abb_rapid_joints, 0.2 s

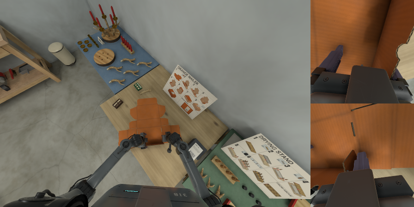R joints -20 4 -19 91 -17 -61 25, 273 -73 29, 9 23 -97, 17 -96 -22, 0. L joints -16 17 -32 92 -26 -60 -22, 235 93 17, 3 -18 -98, -99 -16 0, 93. Torso joints 639. Base. Camera 216 3 966, 36 2 -93, 6 -100 0
T_ROB_R: MoveAbsJ [-19.8,3.7,-19.0,91.4,-16.9,-61.2,25.3], vmax, fine, tool0;
T_ROB_R: g_MoveTo 0.0;
T_ROB_L: MoveAbsJ [-15.6,16.8,-31.7,91.6,-25.5,-59.5,-22.1], vmax, fine, tool0;
T_ROB_L: g_MoveTo 92.8;
Set_torso [638.9];
Set_base [0.0,0.0,0.0];

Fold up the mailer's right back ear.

T_ROB_R: MoveAbsJ [-18.0,5.1,-17.3,91.4,-17.4,-64.5,25.1], vmax, fine, tool0;
T_ROB_R: g_MoveTo 0.3;
T_ROB_L: MoveAbsJ [-14.9,15.3,-29.7,89.3,-28.4,-59.5,-21.9], vmax, fine, tool0;
T_ROB_L: g_MoveTo 94.0;
Set_base [-0.1,-0.1,0.0];
